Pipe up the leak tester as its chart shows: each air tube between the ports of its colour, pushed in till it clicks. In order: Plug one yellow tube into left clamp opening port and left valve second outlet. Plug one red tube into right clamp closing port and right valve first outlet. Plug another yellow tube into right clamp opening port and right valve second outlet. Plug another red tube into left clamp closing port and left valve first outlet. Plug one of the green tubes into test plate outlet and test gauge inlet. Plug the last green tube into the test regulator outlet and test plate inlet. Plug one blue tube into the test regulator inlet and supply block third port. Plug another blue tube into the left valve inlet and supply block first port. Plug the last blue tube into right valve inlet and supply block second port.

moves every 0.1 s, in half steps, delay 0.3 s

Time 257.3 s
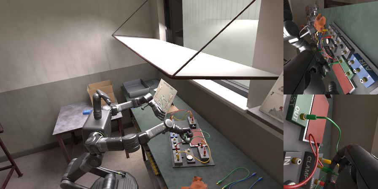C525 R563727499551568448569503572001t518535606i518556608m507546562r490544555l478542551e461680458 L522708573567574507502489599014t517473606i517433608m506457574r490460567l479461560e458706652

L463450626494512515500e447482553
Rt501511494i501489493 L462448628493512512500e447480548
Ri501488492 L462450623492512509500
Rt502512494 L465456609492512507500
L472462594493512505500
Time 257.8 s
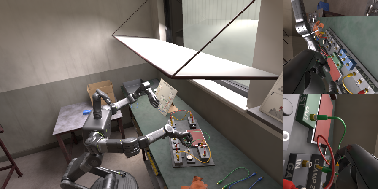C525 R563731499553568450568500573002t518535606i520556608m507546562r490544555l478542551e461682457 L512697604557582500511492599014t517473606i517433608m506457574r490460567l479461560e444702667

L477468577495510504500
R498498499 L481474558496506502500
L485480542496504502500
Rt502510494i499489493 L489488524
L495492509
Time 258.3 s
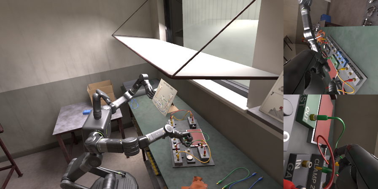C525 R563731499553569450568500573002t518534607i522556608m507546562r490544555l478542551e461682457 L505688628553584490520499598014t517473606i517433608m506457574r490460567l479461560e437700672

L497496501
hold
Rt504512494i494490493
hold
hold
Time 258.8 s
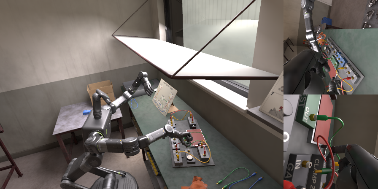C525 R563731499553569450568500573002t517534607i527555608m507546562r490544555l478542551e461682457 L503686633552585488522500598014t517473606i517433608m506457574r490460567l479461560e436699672

R498498496 L498498496
R499498495 L497498494
hold
R499498495 L499496495
L499496497
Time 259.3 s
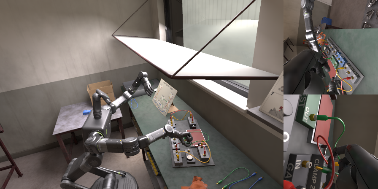C525 R563731499553568450568500573002t518534607i523555608m507546562r490544555l478542551e461683457 L503686633552585488521500598014t517473606i517433608m506457574r490460567l479461560e436699672

Rt504512493
hold
hold
hold
hold
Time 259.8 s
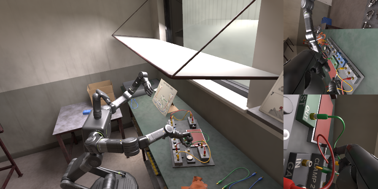C525 R563731499553569450568500573002t518534607i523556608m507546562r490544555l478542551e461683457 L503686632552585488521500598014t517473606i517433608m506457574r490460567l479461560e437699672

R495508504
R493516508
R493514508
Rt500512494i497490494
hold
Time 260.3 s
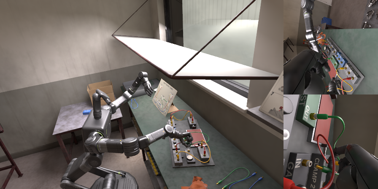C525 R563733499553568450568500573002t519534607i523556608m507546562r490544555l478542551e461683457 L503686632552585488521500598014t517473606i517433608m506457574r490460567l479461560e437699672

hold
hold
hold
hold
hold
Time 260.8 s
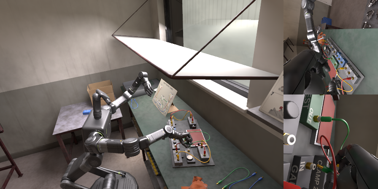C525 R562734500553569450568500573001t517535606i518556609m507546562r490544555l478542551e461684457 L503686632552585488521500598014t517473606i517433608m506457574r490460567l479461560e437699672

hold
hold
hold
hold
hold
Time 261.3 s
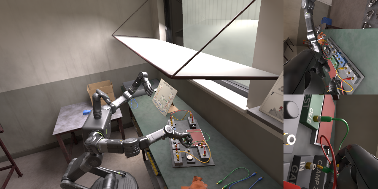C525 R562734500553569450568500573001t517535606i518556608m507546562r490544555l478542551e461684457 L503686632552585488521500598014t517473606i517433608m506457574r490460567l479461560e437699672

hold
hold
hold
R505504491
R512508484
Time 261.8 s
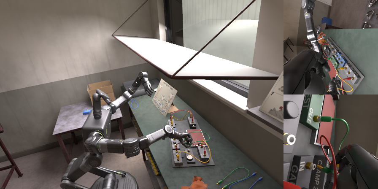C525 R562734500553569450568500573001t517535606i519556608m507546562r490544555l478542551e461684457 L503686632552585488521500598014t517473606i517433608m506457574r490460567l479461560e437699672

R511508485
hold
hold
hold
hold
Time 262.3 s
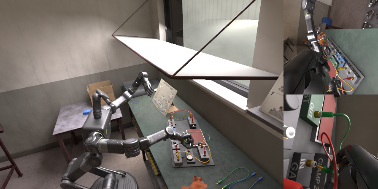C525 R565735498553569450568500573001t517535607i519556608m507546562r490544555l478542551e462685457 L504686632552585488521500598014t517473606i517433608m506457574r490460567l479461560e437699672

R500502500
R502508501
R499510502
R497508501
R493504501
R489500503t502512493i502488493
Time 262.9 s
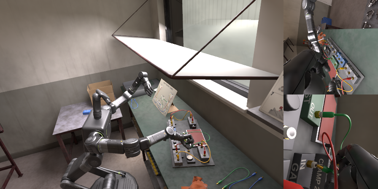C525 R565736498553569450568500573001t517535607i519556608m507546562r490544555l478542551e462686458 L503686632552585488521500598014t517473606i517433608m506457574r490460567l479461560e437699672

R484496507t503515492i503486491r500500501
R481496510t503517490i502484489
R480500507t504518489i501482487
R482502508t505520487i504480485
R487504506500500500500t505522486i505478484
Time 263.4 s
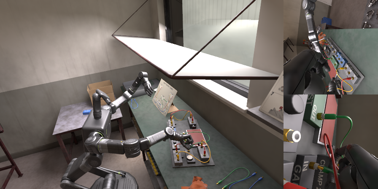C525 R563737499553568450568500573001t515535606i520556609m507546562r490544556l478542551e462686457 L504686632552585488521500598014t517473606i517433608m506457574r490460567l479461560e437699672

Ri505478483
hold
Rt506522486
hold
hold
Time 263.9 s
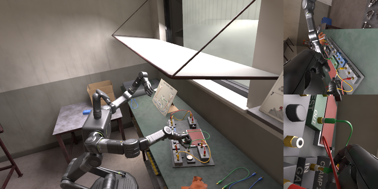C525 R561736501554568450569500573000t515536606i518557609m507546562r490544556l478542551e461685456 L503686632552585488521500598014t517473606i517433608m506457574r490460567l479461560e437699672

hold
hold
hold
hold
R499506497
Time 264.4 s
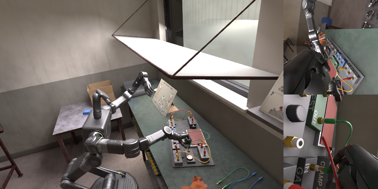C525 R561736501553568450569500573000t515536606i518557609m507546562r490544556l478542551e461685456 L503686632552585488521500598014t517473606i517433608m506457574r490460567l479461560e437699672

R502506497
R502506497
R502506497
R499508497e501500503
Re501498503
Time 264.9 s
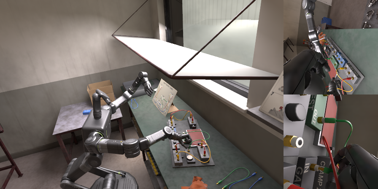C525 R562737500553568450569500573000t515536606i519557609m507546562r490544556l478542551e462686457 L503686632552585488521500598014t517473606i517433608m506457574r490460567l479461560e437699672

hold
R498508499
hold
hold
hold
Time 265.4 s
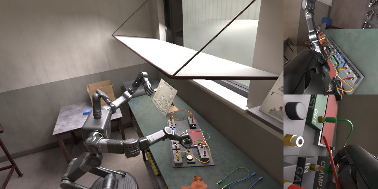C525 R562737500553568450568500573000t515536606i519557610m507546562r490544556l478542551e462685457 L503686632552585488521500598014t517473606i517433608m506457574r490460567l479461560e437699672

R491504500
R486502501
R486510501
R488520500
R489530499
